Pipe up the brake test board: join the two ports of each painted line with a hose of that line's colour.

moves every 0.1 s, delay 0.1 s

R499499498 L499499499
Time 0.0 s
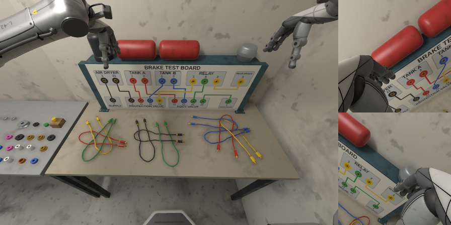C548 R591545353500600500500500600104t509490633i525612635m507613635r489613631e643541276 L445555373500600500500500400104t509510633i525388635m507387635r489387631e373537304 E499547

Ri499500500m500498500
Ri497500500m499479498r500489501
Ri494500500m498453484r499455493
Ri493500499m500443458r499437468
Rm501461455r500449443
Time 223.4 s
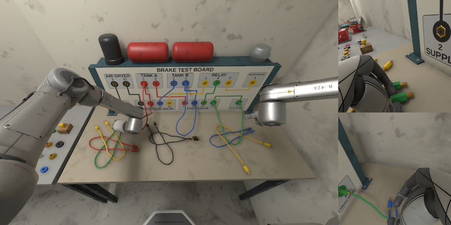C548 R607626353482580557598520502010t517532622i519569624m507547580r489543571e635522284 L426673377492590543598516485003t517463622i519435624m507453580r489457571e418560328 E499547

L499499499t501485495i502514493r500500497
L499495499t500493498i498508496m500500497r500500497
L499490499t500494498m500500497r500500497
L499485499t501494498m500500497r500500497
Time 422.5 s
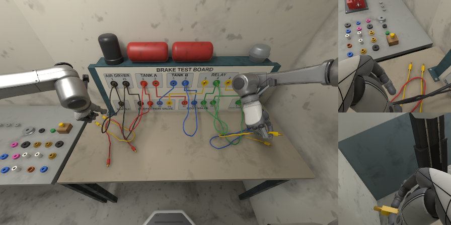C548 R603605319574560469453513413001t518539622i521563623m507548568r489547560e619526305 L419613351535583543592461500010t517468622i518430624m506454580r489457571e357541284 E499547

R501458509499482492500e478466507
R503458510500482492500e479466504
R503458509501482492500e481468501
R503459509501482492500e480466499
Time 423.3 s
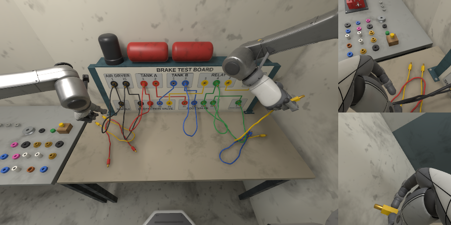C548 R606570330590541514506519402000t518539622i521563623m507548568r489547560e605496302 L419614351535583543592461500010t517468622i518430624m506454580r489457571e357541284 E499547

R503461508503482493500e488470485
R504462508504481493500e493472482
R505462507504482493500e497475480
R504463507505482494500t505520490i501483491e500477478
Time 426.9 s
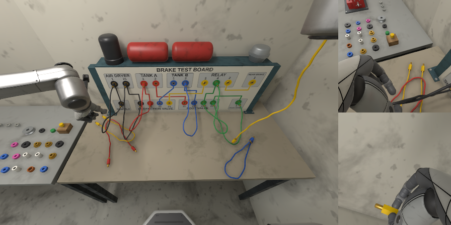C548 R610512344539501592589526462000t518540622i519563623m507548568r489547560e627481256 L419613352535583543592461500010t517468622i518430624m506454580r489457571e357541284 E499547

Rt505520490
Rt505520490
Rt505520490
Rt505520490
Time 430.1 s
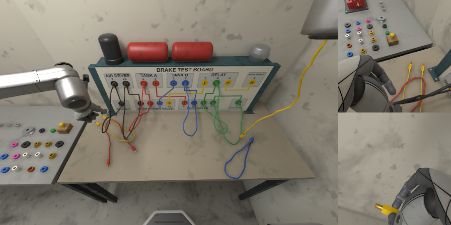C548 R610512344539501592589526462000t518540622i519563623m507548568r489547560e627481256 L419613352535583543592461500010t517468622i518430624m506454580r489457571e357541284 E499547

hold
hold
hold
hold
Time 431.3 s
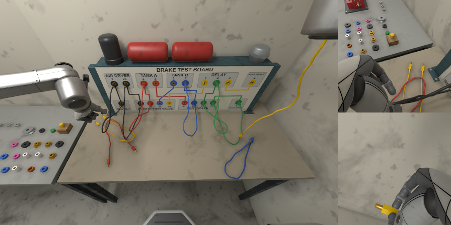C548 R610512344539501592589526462000t518540622i519563623m507548568r489547560e627481256 L419613352535583543592461500010t517468622i518430624m506454580r489457571e357541284 E499547

hold
hold
hold
hold
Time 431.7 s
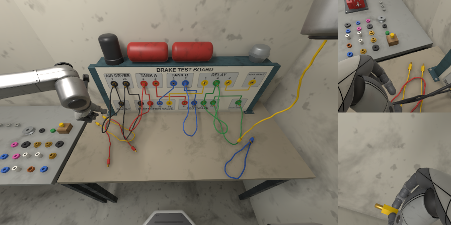C548 R610512344539501592589526462000t518540622i519563623m507548568r489547560e627481256 L419613352535583543592461500010t517468622i518430624m506454580r489457571e357541284 E499547

hold
hold
hold
hold
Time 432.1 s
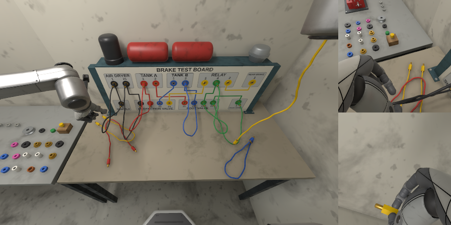C548 R610512344539501592589526462000t518540622i519563623m507548568r489547560e627481256 L419613352535583543592461500010t517468622i518430624m506454580r489457571e357541284 E499547

hold
hold
hold
hold
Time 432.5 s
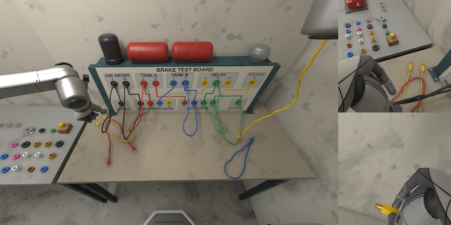C548 R610512344539501592589526462000t518540622i519563623m507548568r489547560e627481256 L419613352535583543592461500010t517468622i518430624m506454580r489457571e357541284 E499547

hold
hold
hold
hold
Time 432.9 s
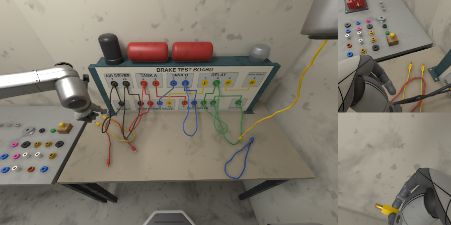C548 R610512344539501592589526462000t518540622i519563623m507548568r489547560e627481256 L419613352535583543592461500010t517468622i518430624m506454580r489457571e357541284 E499547

hold
hold
hold
hold
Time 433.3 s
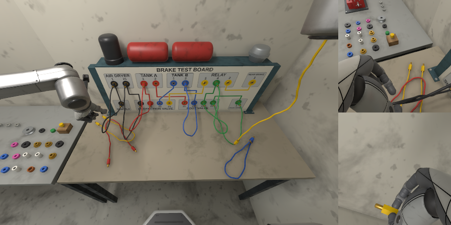C548 R610512344539501592589526462000t518540622i519563623m507548568r489547560e627481256 L419613352535583543592461500010t517468622i518430624m506454580r489457571e357541284 E499547

hold
hold
hold
hold
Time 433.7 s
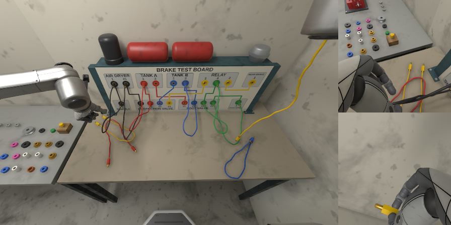C548 R610512344539501592589526462000t518540622i519563623m507548568r489547560e627481256 L419613352535583543592461500010t517468622i518430624m506454580r489457571e357541284 E499547

hold
hold
hold
hold
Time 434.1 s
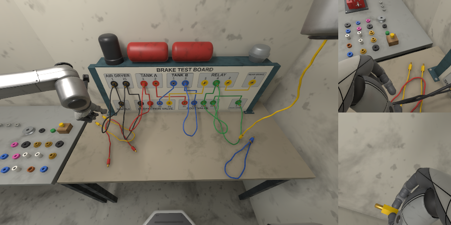C548 R610512344539501592589526462000t518540622i519563623m507548568r489547560e627481256 L419613352535583543592461500010t517468622i518430624m506454580r489457571e357541284 E499547

hold
hold
hold
hold
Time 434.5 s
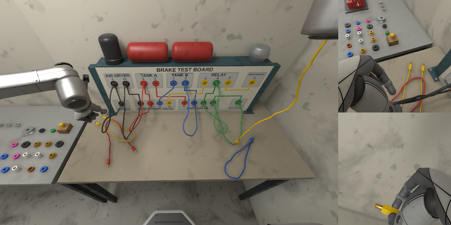C548 R610512344539501592589526462000t518540622i519563623m507548568r489547560e627481256 L419613352535583543592461500010t517468622i518430624m506454580r489457571e357541284 E499547

hold
hold
hold
hold
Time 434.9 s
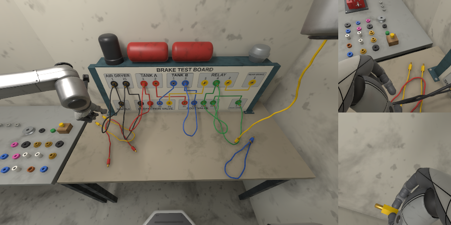C548 R610512344539501592589526462000t518540622i519563623m507548568r489547560e627481256 L419613352535583543592461500010t517468622i518430624m506454580r489457571e357541284 E499547

hold
hold
hold
hold
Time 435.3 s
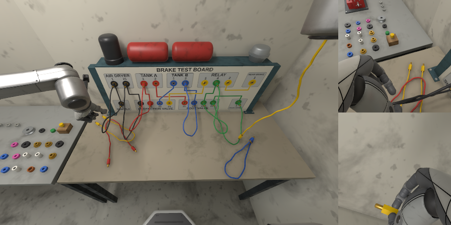C548 R610512344539501592589526462000t518540622i519563623m507548568r489547560e627481256 L419613352535583543592461500010t517468622i518430624m506454580r489457571e357541284 E499547

hold
hold
hold
hold
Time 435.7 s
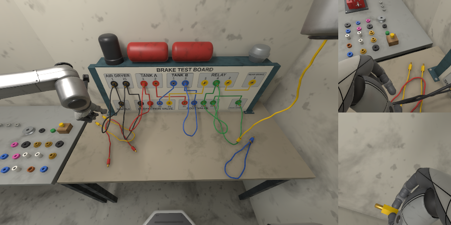C548 R610512344539501592589526462000t518540622i519563623m507548568r489547560e627481256 L419613352535583543592461500010t517468622i518430624m506454580r489457571e357541284 E499547

hold
hold
hold
hold
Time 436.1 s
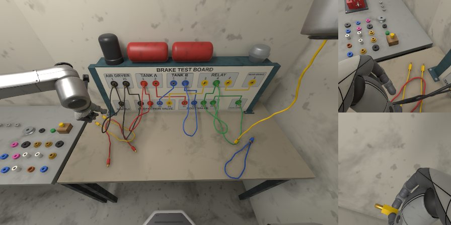C548 R610512344539501592589526462000t518540622i519563623m507548568r489547560e627481256 L419613352535583543592461500010t517468622i518430624m506454580r489457571e357541284 E499547

hold
hold
hold
hold
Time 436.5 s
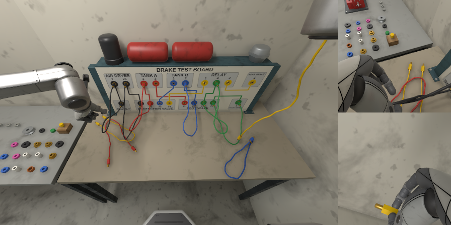C548 R610512344539501592589526462000t518540622i519563623m507548568r489547560e627481256 L419613352535583543592461500010t517468622i518430624m506454580r489457571e357541284 E499547

hold
hold
hold
hold
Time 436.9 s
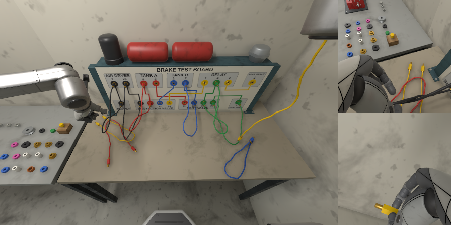C548 R610512344539501592589526462000t518540622i519563623m507548568r489547560e627481256 L419613352535583543592461500010t517468622i518430624m506454580r489457571e357541284 E499547

hold
hold
hold
hold
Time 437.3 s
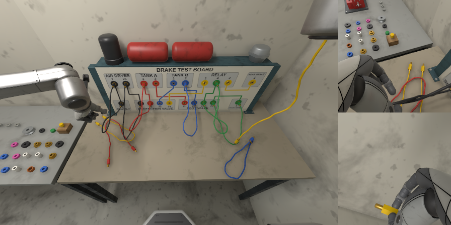C548 R610512344539501592589526462000t518540622i519563623m507548568r489547560e627481256 L419613352535583543592461500010t517468622i518430624m506454580r489457571e357541284 E499547

hold
hold
hold
hold
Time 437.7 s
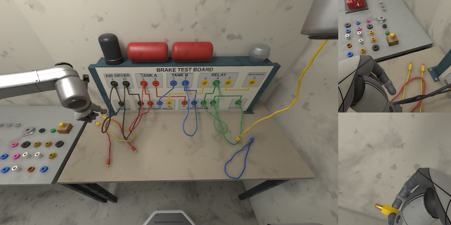C548 R610512344539501592589526462000t518540622i519563623m507548568r489547560e627481256 L419613352535583543592461500010t517468622i518430624m506454580r489457571e357541284 E499547

hold
hold
hold
hold
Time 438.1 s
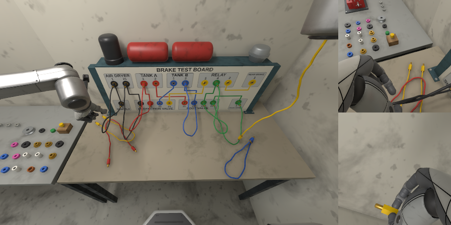C548 R610512344539501592589526462000t518540622i519563623m507548568r489547560e627481256 L419613352535583543592461500010t517468622i518430624m506454580r489457571e357541284 E499547

hold
hold
hold
hold
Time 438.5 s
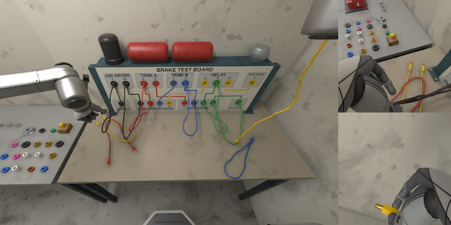C548 R610512344539501592589526462000t518540622i519563623m507548568r489547560e627481256 L419613352535583543592461500010t517468622i518430624m506454580r489457571e357541284 E499547

hold
hold
hold
hold
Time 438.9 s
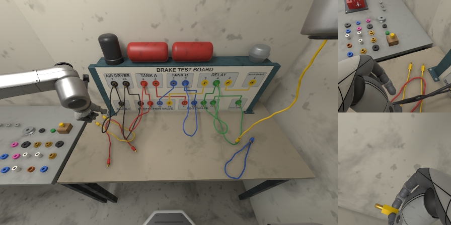C548 R610512344539501592589526462000t518540622i519563623m507548568r489547560e627481256 L419613352535583543592461500010t517468622i518430624m506454580r489457571e357541284 E499547

hold
hold
Rt503520490
hold
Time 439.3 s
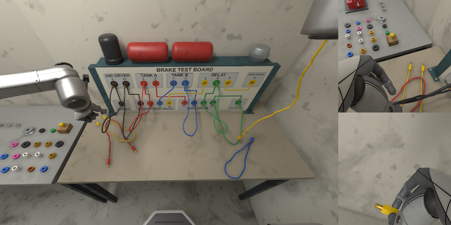C548 R610512344539501592589526462000t518540622i519563623m507548568r489547560e627481256 L419613352535583543592461500010t517468622i518430624m506454580r489457571e357541284 E499547

hold
hold
hold
hold
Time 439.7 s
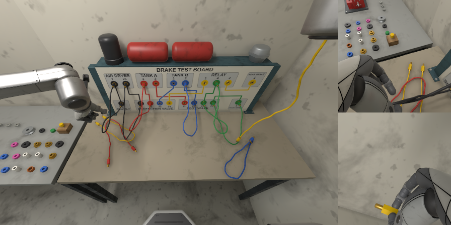C548 R610512344539501592589526462000t518540622i519563623m507548568r489547560e627481256 L419613352535583543592461500010t517468622i518430624m506454580r489457571e357541284 E499547

hold
hold
Rt503520490
Rt503520490
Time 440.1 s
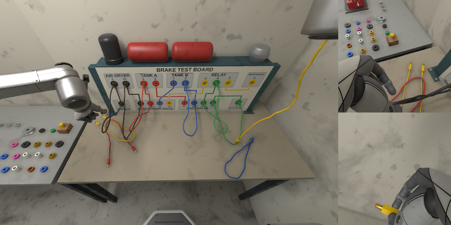C548 R610512344539501592589526462000t518540622i519563623m507548568r489547560e627481256 L419613352535583543592461500010t517468622i518430624m506454580r489457571e357541284 E499547

Rt503520490
Rt503520490
Rt503520490
Rt503520490
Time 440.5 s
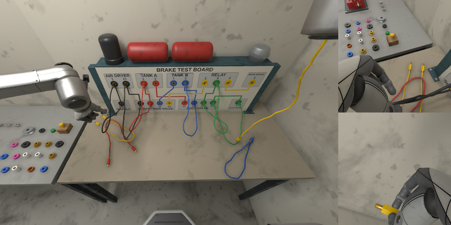C548 R610512344539501592589526462000t518540622i519563623m507548568r489547560e627481256 L419613352535583543592461500010t517468622i518430624m506454580r489457571e357541284 E499547

R499501497t503520490
R491507494t503520490
R482516491499499501500t503520490
R471526489495496503500t503520490
R464534490491492506500t503520490
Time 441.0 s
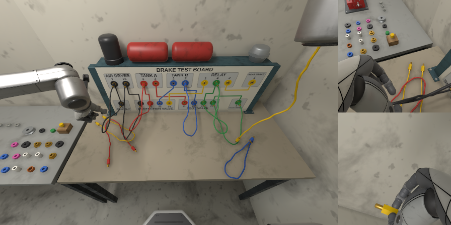C548 R605517341538502592589527462000t518540622i519563623m507548568r489547560e623479261 L418613352535583543592461500010t517468622i518430624m506454580r489457571e357541284 E499547

R462539493490491507500t503520490
R463541496490491507500t503520490e478493529
R463542500490491506500t502520490e474494533
R463543502489491506500t502520490e473498536
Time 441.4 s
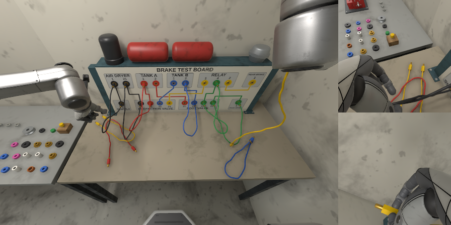C548 R589534340526518595590530469000t518540622i519563623m507548568r489547560e614476273 L419614352535583543592461500010t517468622i518430624m506454580r489457571e357541284 E499547

R464543504490492505500t502520490e473503538
R465543505490492505500t502520490e471507539
R465544506490492505500t502520490e471511539
R465543507491492505500t502520490e471514539
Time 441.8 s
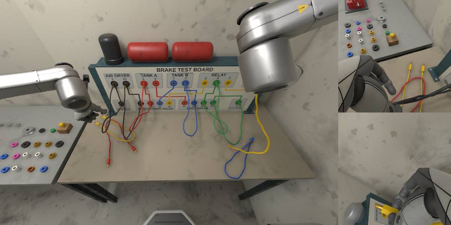C548 R576550341516530594591532474000t518539622i519563623m507548568r489547560e605477285 L419614352535583543592461500010t517468622i518430624m506454580r489457571e357541284 E499547

R466544509491492505500t502520490e471518537
R466544510491493504500t502520490
R467543511491493504500t502520490
R467543512491493504500t502520490
